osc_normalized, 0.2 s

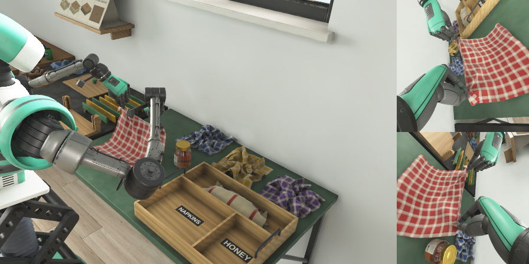R 534 -104 170, 34 -10 -94, 26 97 0, 0, tips 14 39 125, 16 53 126, 7 45 63, -10 43 56, -22 42 51. L 530 122 171, 34 9 -94, -26 97 0, 0, tips 15 -36 125, 18 -50 125, 6 -45 63, -10 -43 56, -22 -42 51. Base. Camera -244 -1051 888, 62 58 -52, 70 -71 5

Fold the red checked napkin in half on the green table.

[0.078, 0.003, -0.067, -0.004, -0.017, -0.017, 1.00, 0.000, 0.000, 0.000, 0.000, 0.000, 0.000, 0.000, 0.000, 0.000, 0.000, 0.000, 0.000, 0.000, 0.000, 0.000, 0.079, 0.004, -0.069, 0.008, -0.017, 0.023, 1.00, 0.000, 0.000, 0.000, 0.000, 0.000, 0.000, 0.000, 0.000, 0.000, 0.000, 0.000, 0.000, 0.000, 0.000, 0.000, 0.000, 0.000, 0.000]
